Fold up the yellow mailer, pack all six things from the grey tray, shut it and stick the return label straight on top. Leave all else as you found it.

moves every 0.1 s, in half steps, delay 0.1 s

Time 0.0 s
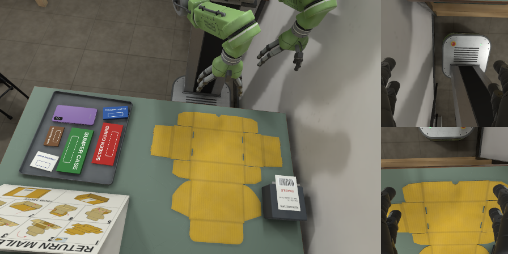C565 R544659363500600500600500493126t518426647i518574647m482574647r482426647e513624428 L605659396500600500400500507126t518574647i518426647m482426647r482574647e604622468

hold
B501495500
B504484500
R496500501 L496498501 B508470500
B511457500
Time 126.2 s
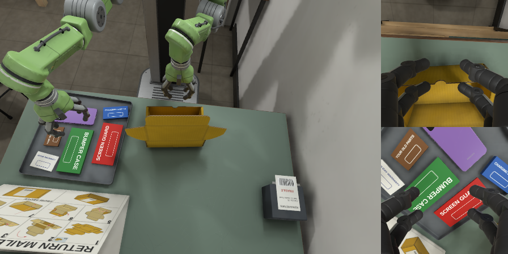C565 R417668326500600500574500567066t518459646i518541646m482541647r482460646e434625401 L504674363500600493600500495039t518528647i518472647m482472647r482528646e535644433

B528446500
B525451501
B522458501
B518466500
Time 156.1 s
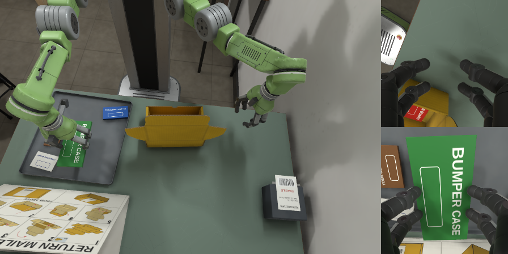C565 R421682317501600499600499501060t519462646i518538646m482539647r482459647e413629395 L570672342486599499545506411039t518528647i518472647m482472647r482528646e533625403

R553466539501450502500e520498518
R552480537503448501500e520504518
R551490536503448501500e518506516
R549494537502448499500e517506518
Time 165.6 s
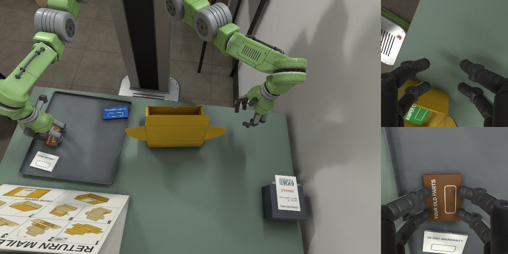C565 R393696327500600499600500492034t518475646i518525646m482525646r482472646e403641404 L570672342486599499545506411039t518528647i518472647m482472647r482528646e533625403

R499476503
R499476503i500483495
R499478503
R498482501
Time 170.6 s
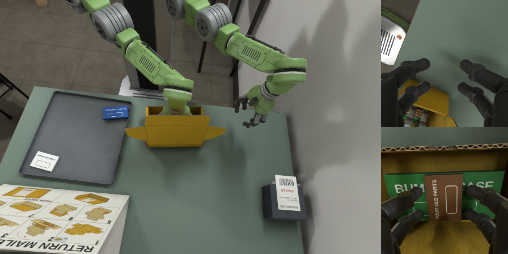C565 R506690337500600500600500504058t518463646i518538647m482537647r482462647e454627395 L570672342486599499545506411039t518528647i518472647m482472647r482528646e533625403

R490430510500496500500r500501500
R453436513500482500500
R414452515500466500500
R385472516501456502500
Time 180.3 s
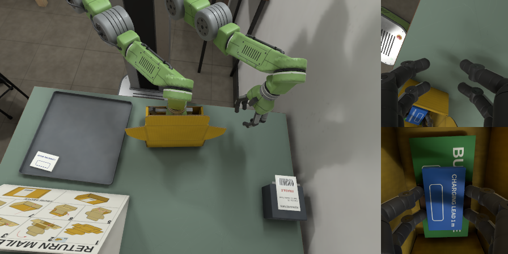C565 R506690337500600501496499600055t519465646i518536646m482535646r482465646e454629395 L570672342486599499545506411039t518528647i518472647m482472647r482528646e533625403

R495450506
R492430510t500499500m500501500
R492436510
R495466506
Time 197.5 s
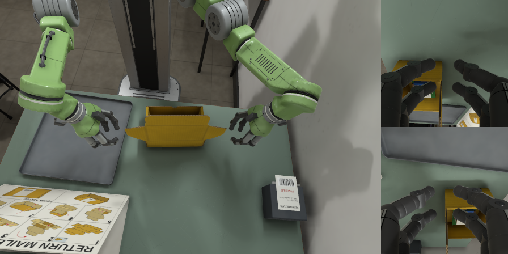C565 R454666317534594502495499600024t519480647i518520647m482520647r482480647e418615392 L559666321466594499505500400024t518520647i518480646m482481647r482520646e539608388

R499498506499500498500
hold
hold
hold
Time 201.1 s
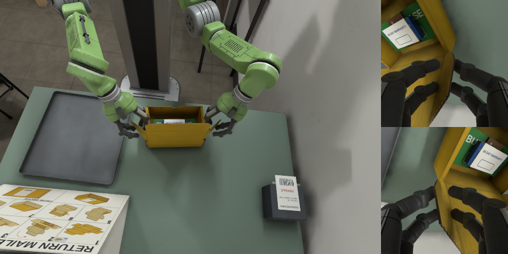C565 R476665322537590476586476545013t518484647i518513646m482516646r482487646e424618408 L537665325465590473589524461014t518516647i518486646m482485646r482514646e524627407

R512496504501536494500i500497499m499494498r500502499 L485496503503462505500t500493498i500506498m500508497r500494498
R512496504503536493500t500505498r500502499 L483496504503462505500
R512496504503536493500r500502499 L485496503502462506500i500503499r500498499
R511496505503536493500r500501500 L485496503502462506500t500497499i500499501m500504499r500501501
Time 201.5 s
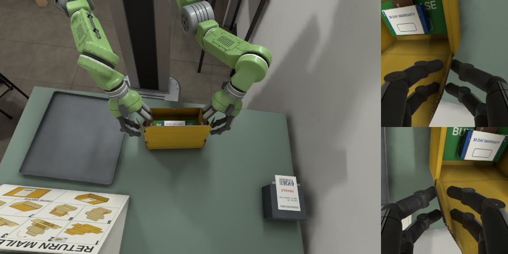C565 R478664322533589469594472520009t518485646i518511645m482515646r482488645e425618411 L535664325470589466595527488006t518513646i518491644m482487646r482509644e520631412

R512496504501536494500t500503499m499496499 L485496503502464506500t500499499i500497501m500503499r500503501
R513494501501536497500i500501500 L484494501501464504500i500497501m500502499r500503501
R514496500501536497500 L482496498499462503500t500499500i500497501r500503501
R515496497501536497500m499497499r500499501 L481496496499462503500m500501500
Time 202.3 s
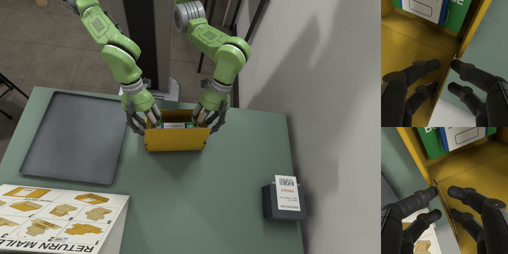C565 R482664322523588458595470489012t518485647i518512646m482513646r482487646e428618414 L530664325481587455593531521013t518515647i518487646m482487646r482513646e515636420

R482500512489458505500t500502499m500501500 L515498514491542494500
R483500511490460507500i500501500r500499500e487506506 L513498513491542494500e513504491
R484500508492462506500e492498503 L511500509490538492500t501500500i500499501m500499501r500501501e514510488
R484500508491462508500t500499500i500502501m500501500r500499501e491496501 L513500508490538490500e514508488
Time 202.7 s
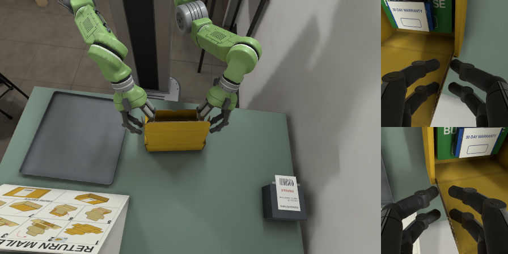C565 R479664324532586460595474520012t518486647i518513646m482514646r482486646e424620417 L533664327472586456596526490013t518515647i518486646m482486646r482514646e517637419

R484500508490460510500 L513500508492540488500
R484500508488460511500 L513500508491540487500
R483502507489460512500 L511500509489540488500
R483502507491462511500t501501500 L511500509489538488500
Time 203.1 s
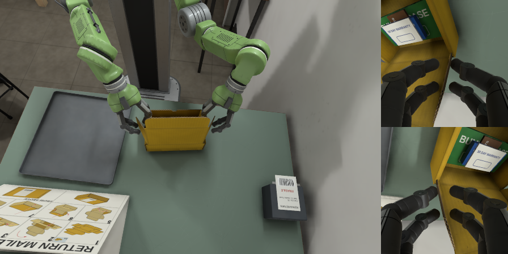C565 R477664325536586463588483545015t518484647i518515647m482515646r482485647e422620418 L536664328468586459592517464014t519515647i518485647m482485647r482515647e519636417

R486500507491468508500 L510498508492532488500
R492500506496480505500t500501500 L506500505495518493500t499500500
L501498504499506498500
hold
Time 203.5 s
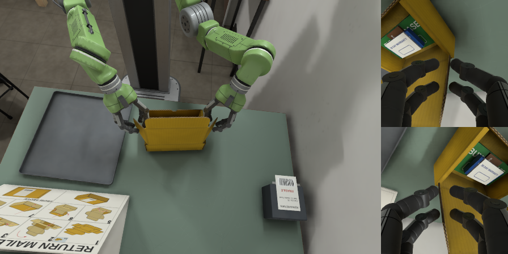C565 R475664326538586466578490562014t519485647i518515647m482515646r482485647e420621418 L538665329465586462584510447014t518515647i518485647m482485647r482515647e521635416

L498498501
R495498503500498500500t500498500i500502500m500502500r500498500 L499498503502502499500t500502500i500498500m500498500r500502500
R483496511502488503500t500494500i500506500m500506500r500494500 L510496508503512498500t500507500i500493500m500493500r500508500
R471494517506476505500 L522494514504522495500t500507500i500492500m500492500
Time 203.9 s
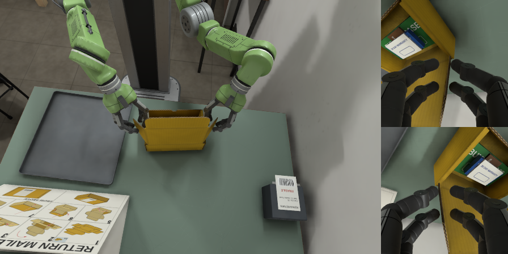C565 R474665326539586467577490563016t518484647i518516647m482516646r482484647e420621417 L538665330465586463583510445016t518516647i518484647m482484647r482516647e521635415

R461492521507466507500 L531492520507532493500
R458484524507462510500e492500481 L534492525512534492500
R476462521500462517500e502500484 L523496530520516494500
R498438516489466522500e513484491 L505506535525492495500e503480493
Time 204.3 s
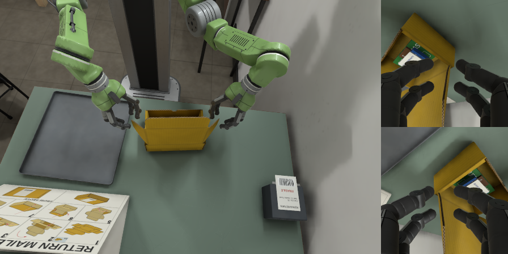C565 R466661331538590481557493582025t518479647i518521647m482521646r482479647e419620415 L545664335463590479571513430030t518523647i518477647m482477647r482522647e526627410

R513424515481470525500 L491510537525476495500
R518420516478470525500 L485512535525468495500
R522418511476470526500 L479512526524462496500
R529422504478472527500 L477514516521460498500
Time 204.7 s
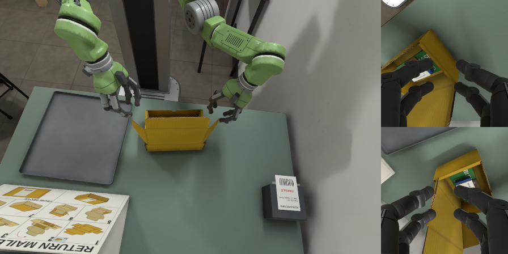C565 R469646333528593475539513591026t518479647i518521647m482521646r482479647e422616415 L543666342468594488582521447030t518523647i518477647m482477647r482523647e524627412

R547432490482474527500 L473516506514460500500
R562442474484476526500 L468520500509460499500
R573454465487480523500 L466520496507458500500
R577464460491484523500 L468518495507458500500
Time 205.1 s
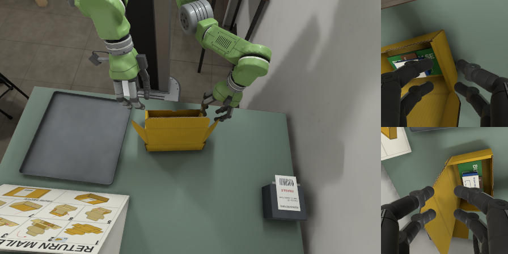C565 R482632328514593465515533593026t518479647i518521647m482521646r482479647e434607408 L537671342473596488595524480030t518523647i518477647m482477647r482523647e519633415

R578468459490484521500 L471516496506464498500
R577470460489484520500 L473512496504470499500
R564476466491488516500 L483506500503482501500
R550480473493490512500 L492500503500494500500
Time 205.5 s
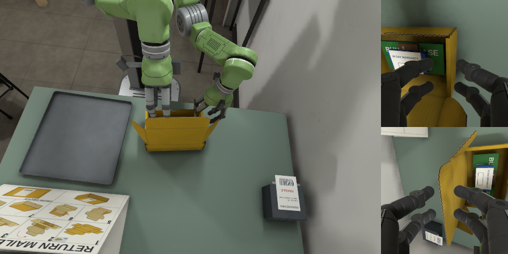C565 R496626320504592462501538592026t518479647i518521647m482521646r482479647e446599400 L532674341477596486597524502030t518523647i518477647m482477647r482523647e517637417

R527488486495494506500
hold
hold
hold
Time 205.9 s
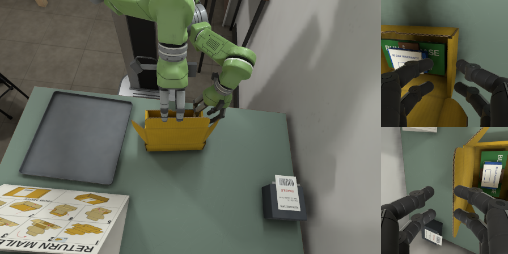C565 R502624317502591460496541591026t518479647i518521647m482521646r482479647e452594397 L532674341477596485597524503030t518523647i518477647m482477647r482523647e516637417

R497500502500500500500 L498498501
R499504503t500503500i500496500m500498500r500504500 L500502500t500497500i500504500m500504500r500496500
R501516502507500500500t500504499i500494498m500495499r500506498 L503516501t500495498i500506498m500506498r500494498
R502528499514500500500t500513495i500481493m500482494r500519493 L504530499500498500500t500488496i500516494m500516494r500484494
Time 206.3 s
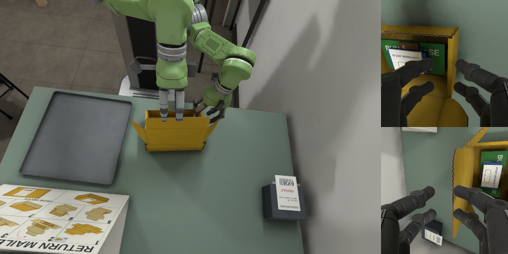C565 R502625317501592460495540592022t518481647i518519647m482520646r482481647e452594397 L532674341477596485597524502026t518521647i518479647m482479647r482521647e516637417

R501534497514500500500t500501500i500499500m500499500r500501500 L503538501t500499500i500501500m500501500r500499500
R499536498512500499500t500507498i500491497m500491497r500509497 L500538500r500504502
R498536501509500499500t500495502i500508503m500507503r500492503 L498536501
R497530502507500500500 L498530504
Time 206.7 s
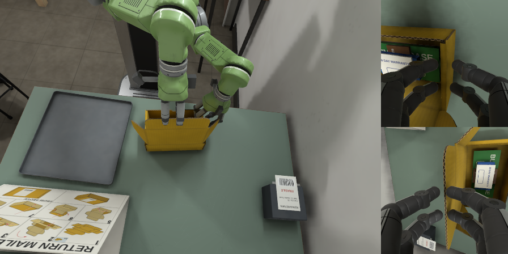C565 R502633317501595470496530595004t518488645i518509644m482510644r482491644e453593394 L533683340477596486597524503019t518518646i518483646m482483646r482517646e516640418

R497518502t500495502i500508503r500492503 L498518504
R498504501502500499500r500497501
hold
R498498504
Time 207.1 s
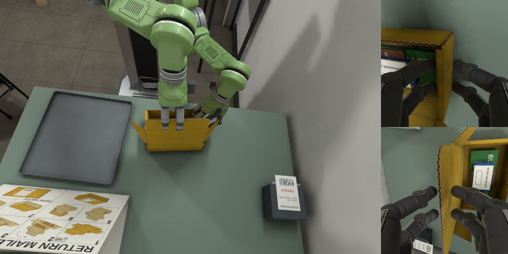C565 R502637317501596472496528596018t518483647i518517647m482517647r482483647e453593392 L533686340477596485597524503021t518519647i518481647m482481646r482519647e516642419

Rt500503500i500497500m500497500r500503500 Lt500497500i500503500m500502500r500497500
Rt500505500i500495500m500495500r500505500 Lt500495500i500505500m500505500r500495500
Rt500505500i500494500m500495500r500505500 Lt500495500i500505500r500495500
Rt500505500i500494500m500495500r500505500 Lt500495500i500505500m500505500r500495500
Rt500505500i500494500m500495500r500505500 Lt500495500i500505500m500505500r500495500
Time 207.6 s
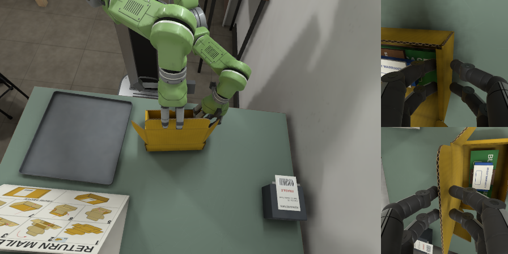C565 R502637317501596472496528596009t518488647i518513647m482513647r482487647e453593392 L533686340477596485597524503013t518514647i518485647m482485647r482515647e516642419

Rt500505500i500494500m500495500r500505500 Lt500495500i500501500m500501500r500495500
Rt500505500i500494500m500495500r500505500 Lt501500500r500495500
Rt500502499i500497499m500498499r500502499 Lt500499499i500502499m500502499r500499499
Rt500510495i500484492m500486493r500514493 Lt500490496i500516494m500516494r500487494
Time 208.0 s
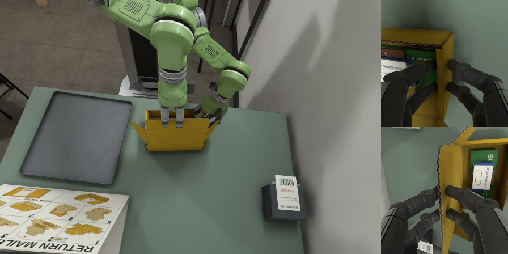C565 R502636317501596472496528596001t518492648i518508648m482509647r482492647e453593392 L533686340477596485597524503009t518511647i518486647m482486647r482510647e516641419

Rt500519489i500472483m500474484r500526484 Lt500481491i500528486m500528486r500474486
Rt500524485i500466476m500467478r500533477 Lt500476486i500536478m500535479r500466478
Ri500467477m500468479r500532478 Li500534479r500468479
Ri500467478m500469480r500532479
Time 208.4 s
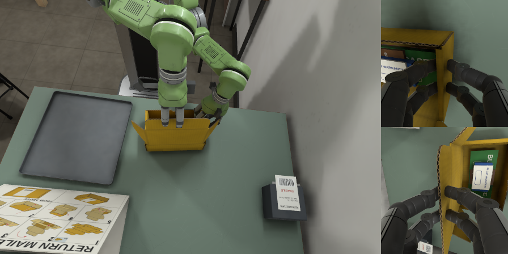C565 R502637317501596473496527596000t518493646i518506646m482507645r482494646e453593392 L533686340477596485597524503004t518508646i518488646m482488646r482508646e516642419

Lt500478487r500469480
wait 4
R497494502
hold
hold
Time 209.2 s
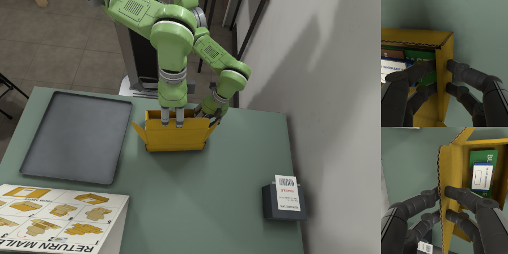C565 R502637317501596473495527596000t518493646i518506646m482507645r482494646e453593392 L533686340477596485597524503004t518508646i518488646m482488646r482508645e516642419

hold
R498498504490500500500e500526510
R499500506478500500500 Le502500496
R498502508473500499500
R497500507470500499500
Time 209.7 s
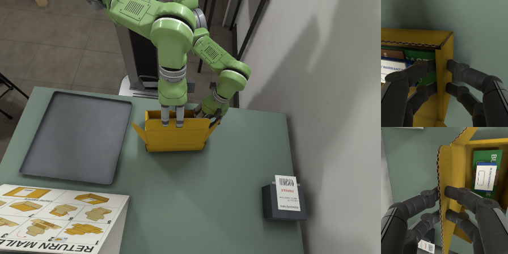C565 R502637317501593464495536593000t518493646i518506646m482507645r482494646e452600397 L533686340477596485597523503004t518508645i518488646m482488646r482508645e516642419

R496504508470500499500 Lt500478488i500535478r500469481
R497504507468500500500
R498506504468500500500
R498508504470500499500
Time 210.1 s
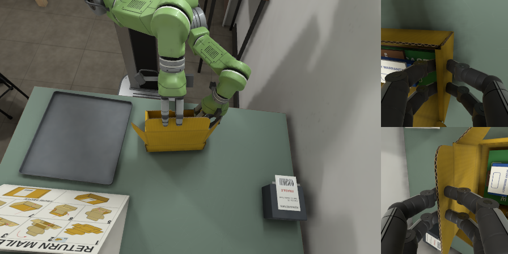C565 R502637317503585447496553585000t518493646i518506646m482507645r482493646e449608403 L533686340477596485597524504004t518508646i518488646m482488646r482508646e516642419

R497510502470502499500i500468479m500470482
R497514502468502500500
R496522501468500500500
R497528502470500499500
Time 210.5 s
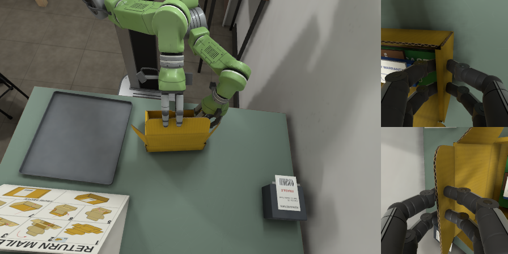C565 R502639317504570429497571570000t518492646i518506646m482506645r482493646e445620412 L533686340477596485597524504004t518508646i518488646m482488646r482508646e516642419

R496536508474502501500
R496544512479502502500
R495548511488500501500
R496548508496500501500
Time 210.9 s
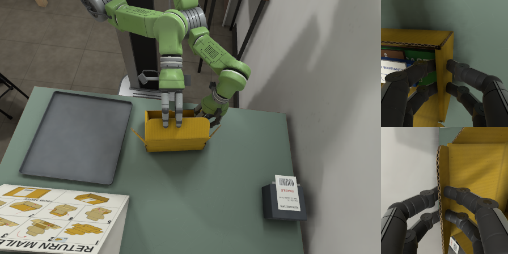C565 R502642318504558418497582558000t518493646i518505646m482506645r482493646e442626417 L533686340477596485597523504004t518508646i518488646m482488646r482508646e516642418

R496534505
Ri500467478m500469480r500530481
hold
hold
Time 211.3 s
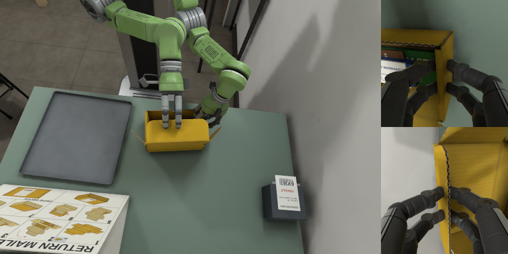C565 R502647319505555417497584555000t518494645i518507647m482507646r482495645e441629419 L533686340477596485597524504004t518508646i518488646m482488646r482508646e516642418

R497510502t500511494i500481490m500483491r500516492
R496510505508502502500t500501500i500499500m500499500r500501500
R496514505511502502500t500499500i500501500m500501500r500499500
R497516502511500502500t500499500i500501500m500501500r500499500
R496518505511500502500t500498499i500501499m500501499r500499500 Lm500535479r500470482
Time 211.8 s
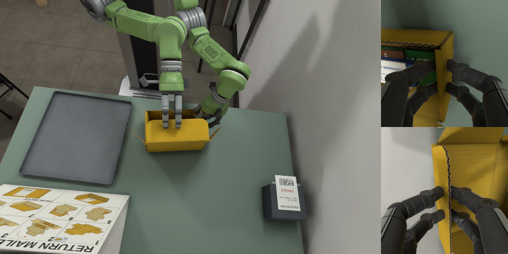C565 R502648319504558418497582557000t518492646i518509648m482509647r482493645e441628418 L533686340477596485597524504004t518508646i518488646m482488646r482508646e516642418

R497520507513500501500t500498500i500502499m500502499r500498500
R496522508513500501500t500490501i500511499m500510500r500490501
R496522508513500501500t500486501i500513499m500512500r500486501
R496522508510500500500t500486501i500509500m500509500r500486501
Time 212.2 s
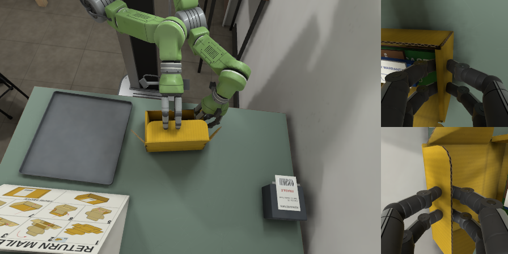C565 R502651320504563423497578563009t518488646i518512647m482513646r482488645e442627417 L533686340477596485597523504004t518508646i518488646m482488646r482508646e516642418

R497522509510502500500t500490500m500504500r500490500
R498524511510502500500t500494500r500494500
R496528512508500502500t500506498i500491497m500491497r500508498
R496534512t500509498r500512498
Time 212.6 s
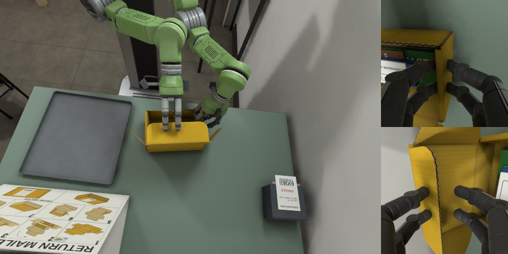C565 R502654322504568427497573568033t518472646i518521646m482521646r482472646e442627417 L533686340477596485597523504004t518508646i518488646m482488646r482508646e516642418

R498536511t500509499i500493498m500493498
R497536507r500510499
R496534501t500504500i500497500m500497500r500509499
R497524499t500498502i500509503m500508503r500498502
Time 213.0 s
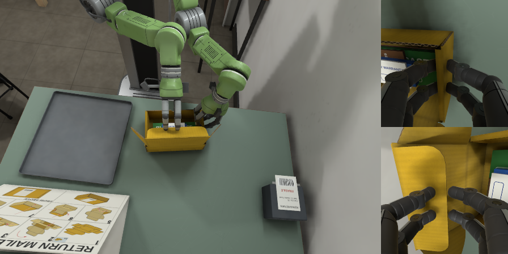C565 R502659324504568427497573568015t518481645i518512644m482513644r482481645e441629418 L533686340477596485597523504004t518508646i518488646m482488646r482508646e516642419

R498512501t500496502r500494503
Ri500508502m500508502r500494502
Rt500498501
Rt500499500r500497501
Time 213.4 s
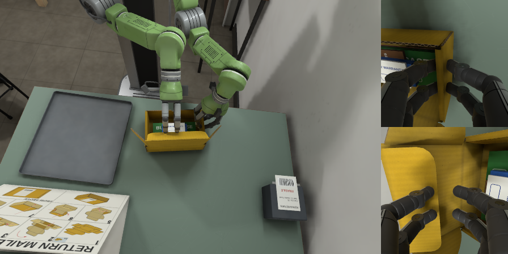C565 R502663324503569428496572569025t518479647i518520647m482520647r482480646e441629418 L533686340477596485597523504004t518508646i518488646m482488646r482508646e516642419

Rt500501500
hold
hold
hold
Rr500498501
Li499536477m499535478
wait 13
Li499536477m499535478r499471483
hold
hold
hold
hold
hold
Rt500497500i500502500m500502500r500496501 Lt500483491i499528484m499527485r499477488
Rt500492500i500508500m500508500r500490501 Lt500494498i500510496m500510496r500492497
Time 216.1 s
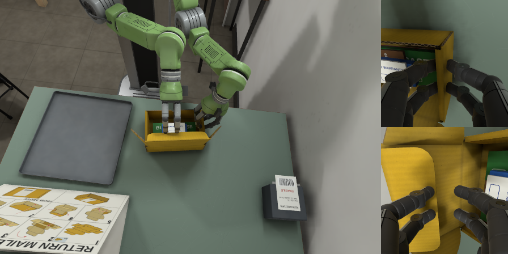C565 R502663324504569428496572569027t518479647i518521647m482521647r482479647e441629418 L533686340477596485597523504004t518508646i518488646m482488646r482508646e516642419

Rt500491500i500509500m500509500r500487501 Lt500501500i500499500m500499500r500501500
Rr500487501 Lt500501500m500499500
Ri500503500m500503500r500490500 Lt500502500i500499500m500499500r500501500
Rr500493500 Lt500502500i500499500m500499500r500502500
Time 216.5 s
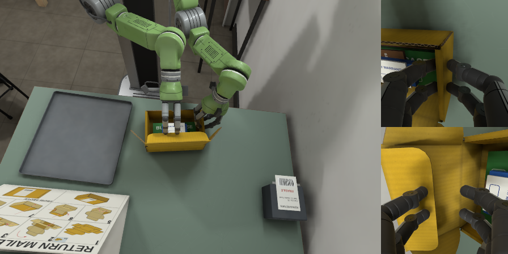C565 R502663324503569428496572569043t518470647i518530647m482530647r482469647e441629418 L533686340477596485597524503008t518510646i518486647m482486647r482510646e516642419

Lt500506500i500496500m500495500r500507500
Rr500498500 Lt500512500i500489499m500489499r500514500
Rr500501500 Lt500516500i500485499m500485499r500517500
Rr500502500 Lt500513500i500489500m500489500r500513500
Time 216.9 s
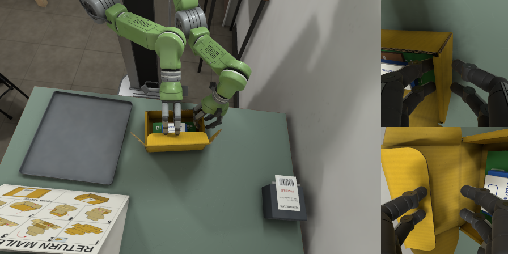C565 R502663324504569428496572569044t518470647i518530647m482530647r482464647e441629418 L533686340477596485597524503025t518520646i518479647m482479646r482520646e516642419

Rr500503500
Rr500504500
R495500503r500505500
R491502518r500506500
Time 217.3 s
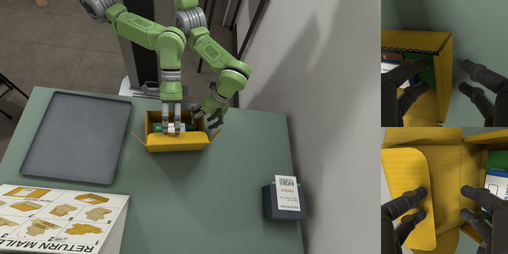C565 R502663324504569428496572569044t518470647i518530647m482530647r482465647e441629418 L533686340477596485597524503043t518530646i518471647m482470647r482529646e516642419

R484502537r500506500
R478500549
R474494554 L497494502
R471488556r500502500 L497478502
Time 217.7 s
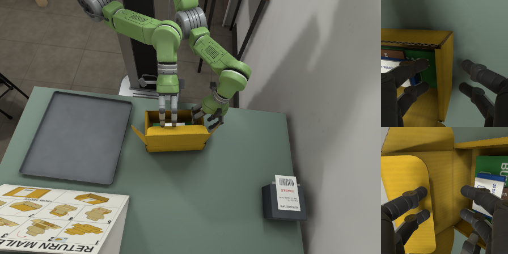C565 R498663331504569428496572569044t518470647i518530647m482530647r482471647e437631423 L533686340477596485597524503043t518530646i518471647m482470647r482530646e516642419

R462482555504500499500 L499460503
R449482542514498493500 L504450502498504501500
R434486528524494486500r500499500 L508448504498510501500
R424492516534492482500r500498500 L519460506497524499500
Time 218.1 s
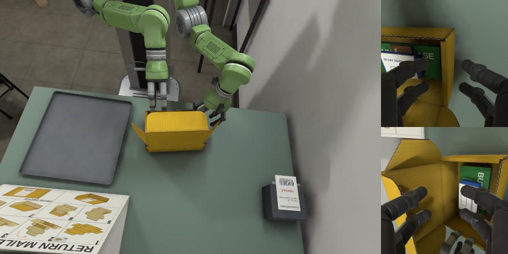C565 R488660342509575435498566575044t518470647i518530647m482530647r482472647e425633431 L534676341476596485597524500043t518530646i518471647m482470647r482530646e517638417

R415494507540490477500 L530474509494536499500
R415494500544490475500 L538480510493542500500
R418494493544490475500 L540482512490544500500
R426496470542490476500 L538482510490544500500
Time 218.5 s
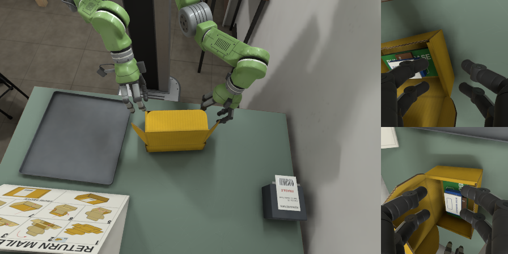C565 R473659343525587457501544590044t518470647i518530647m482530647r482470647e419631431 L540672342473595487594523475043t518530646i518471647m482470647r482530646e520634415

R435498443539492479500 L536482507492544498500
R450498420533494480500 L533482499490544500500
R467500409526496485500 L529484493487544499500
R479498408521496488500 L524482486487544499500
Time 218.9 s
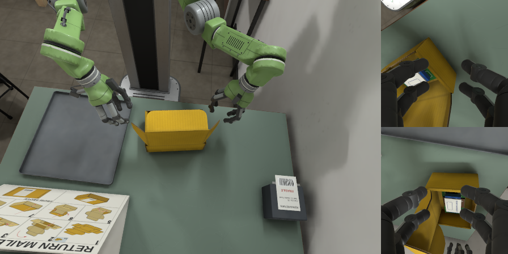C565 R461660330540590484501518598044t518470647i518530647m482530647r482470647e417624416 L548669343469594490581520444043t518530646i518471647m482470647r482530646e524628412

R490498417516492492500 L520482479486542500500
R508496437506480498500 L514482471482542502500
R526496456498470504500 L511482466482540502500
R534496467493468505500 L509482463482540502500
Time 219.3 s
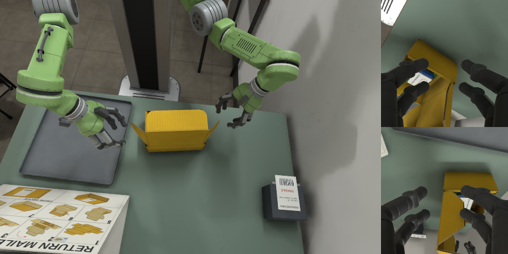C565 R461660314545589498490507599044t518470647i518530647m482530647r482470647e419614393 L552665337465593490558513420043t518530646i518471647m482470647r482530646e529623407

R532496476493470505500 L507484461481540504500
R520498486495482503500 L506482459481540504500
L506482459481540504500
L502482460481540504500
